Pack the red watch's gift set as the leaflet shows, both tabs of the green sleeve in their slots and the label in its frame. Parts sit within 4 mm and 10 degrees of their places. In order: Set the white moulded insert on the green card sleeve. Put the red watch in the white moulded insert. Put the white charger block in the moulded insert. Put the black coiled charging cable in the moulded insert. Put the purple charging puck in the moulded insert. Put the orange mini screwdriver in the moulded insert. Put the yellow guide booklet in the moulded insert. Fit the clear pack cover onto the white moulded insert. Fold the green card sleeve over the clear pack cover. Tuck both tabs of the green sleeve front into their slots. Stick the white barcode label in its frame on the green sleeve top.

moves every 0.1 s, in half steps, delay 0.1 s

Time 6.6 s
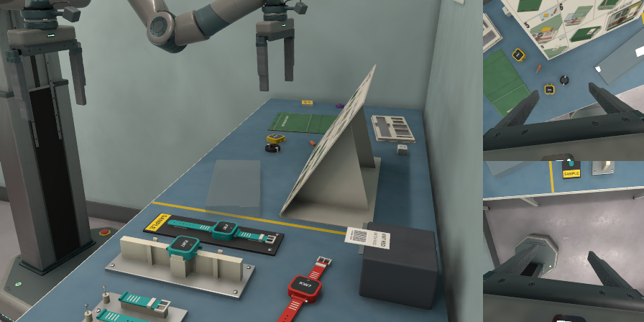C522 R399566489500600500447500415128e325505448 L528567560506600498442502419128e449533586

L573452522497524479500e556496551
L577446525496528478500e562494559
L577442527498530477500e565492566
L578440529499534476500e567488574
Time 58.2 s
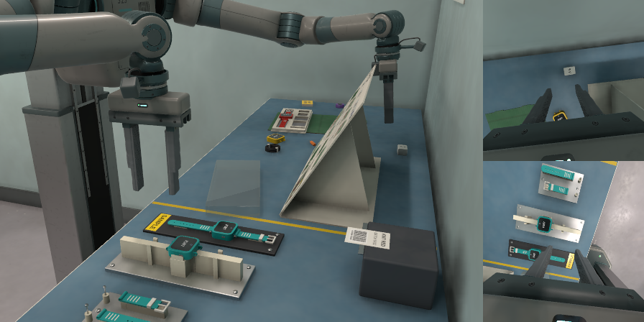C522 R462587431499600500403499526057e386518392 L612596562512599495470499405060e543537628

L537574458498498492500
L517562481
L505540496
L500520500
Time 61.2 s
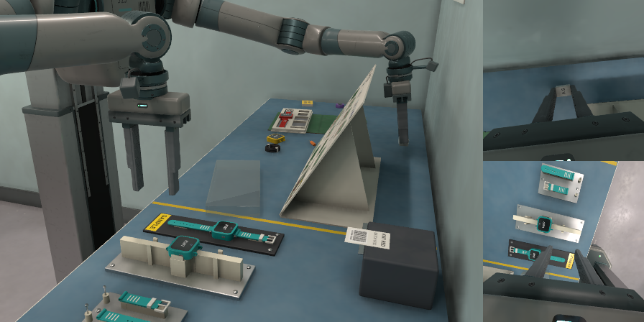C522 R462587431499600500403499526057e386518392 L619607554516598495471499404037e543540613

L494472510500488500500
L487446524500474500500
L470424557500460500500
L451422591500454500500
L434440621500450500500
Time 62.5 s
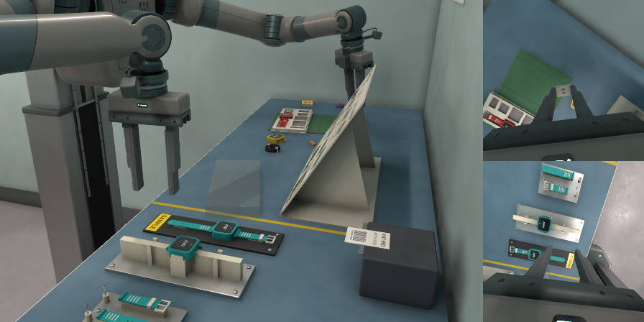C522 R462587431500600500403499526057e386518392 L593593600517598508545499410037e530540662

L416500652501436502500e421476616
L415498650501438502500e415466614
L415500650501440502500
L416506647501442502500
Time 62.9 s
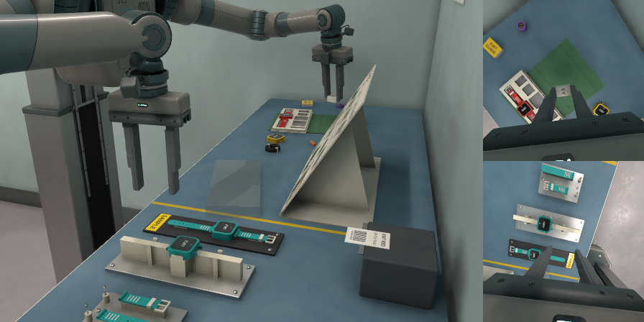C522 R462586431500600500403499526057e386518392 L580593625513598513573499432037e517537681

L419516644501446502500
L430540625501450502500
L442560601500454500500
L461568566500462500500
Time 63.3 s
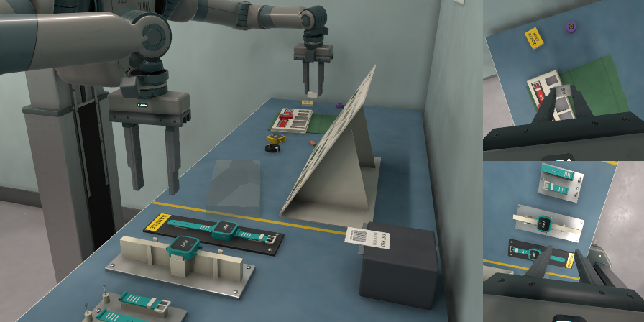C522 R462586432500600500403499526057e387518392 L567596648507598516591500458037e501529697

L480562536500474500500
L491548513500486500500
L495536504
L496522500
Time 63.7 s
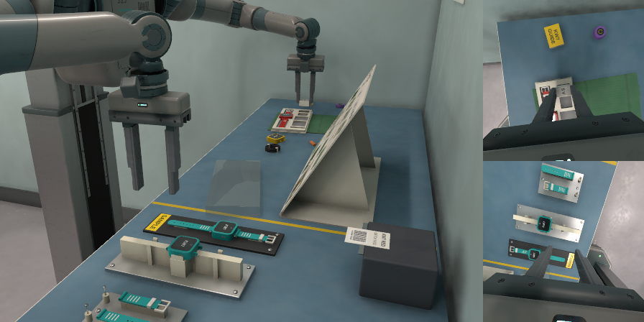C522 R462587431499600500403499526057e387518392 L562606656504598517597500474037e496528701

L497514499
hold
L500502500
hold
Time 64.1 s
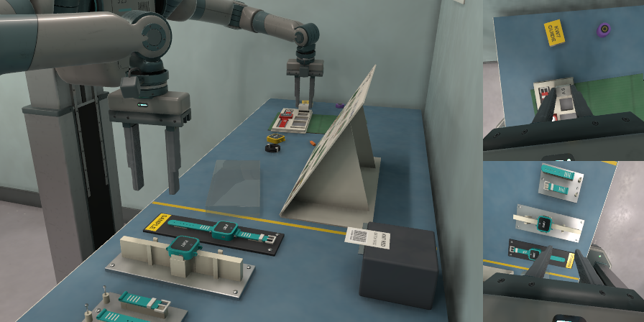C522 R462586432499600500403499526057e387518392 L562609656504598517597500475037e496529701

L498500501
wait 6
L499496498
hold
hold
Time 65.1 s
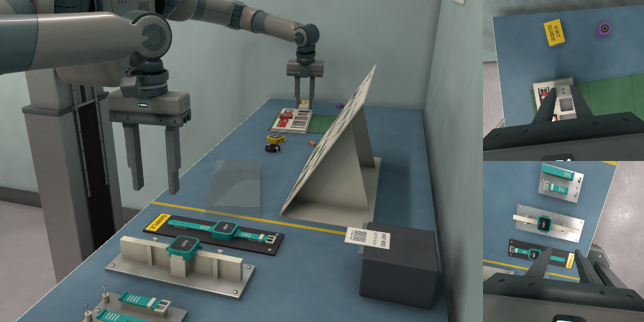C522 R462587432499600500403499526057e387518392 L562610656504598517597500475037e496530701

hold
L499500498513500505500
L498502496524500508500
L500504496524500508500
L499504498
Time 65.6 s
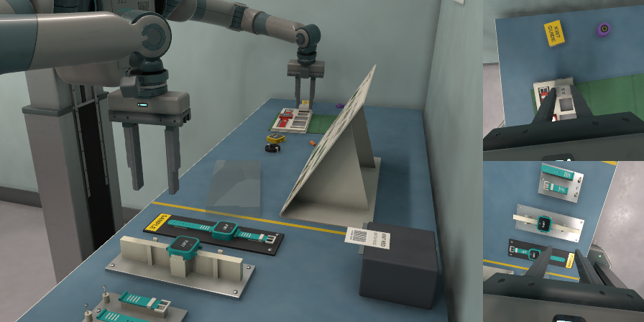C522 R462586432500600500403499526057e387518392 L562610656502598522597503475037e499532699

L499502498
L498500496
L500500496497500499500
L501502497495500498500
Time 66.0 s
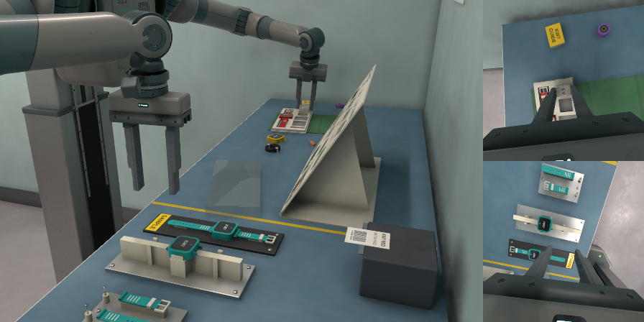C522 R462587431499600500403499526057e387518392 L562611655500596529597507476037e502535696

L498504501489500496500
L497506504484500494500
L495506504481500494500
L497506504484500494510
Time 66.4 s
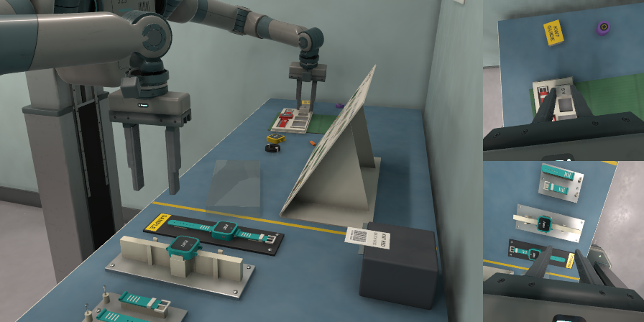C522 R462587431499600500403499526057e387518392 L562612655501597524597505475037e500534697

L496504502489500496500
hold
hold
L498496501
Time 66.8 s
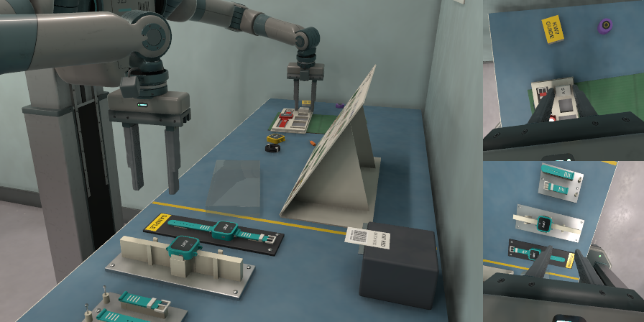C522 R462586432499600500403499526057e387518392 L562613656504598517597500475047e497531700

L498486501
L498474501
L498458501
L498446501
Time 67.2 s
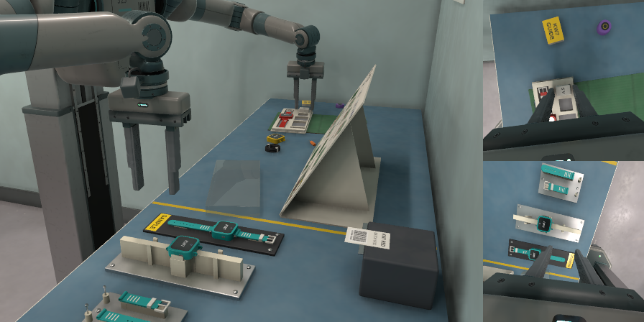C522 R462587432499600500403499526057e387518392 L562610656504598517597500475047e497531700

L498448501
L498460501
L497476499
hold
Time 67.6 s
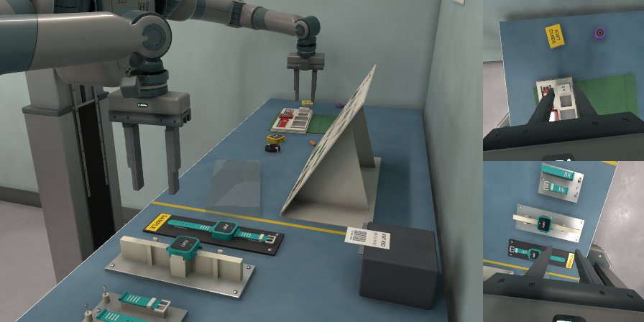C522 R462587431499600500403499526057e387518392 L562603656504598517597500475047e496528701

hold
hold
hold
L495476489498506501520
L489456472496512500500
